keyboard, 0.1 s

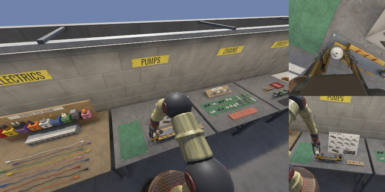R 90 942 432, 0 100 0, 68 0 73, 50. Base. Camera 1058, 0 69 72, 100 0 0

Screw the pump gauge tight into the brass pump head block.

> d1 x9
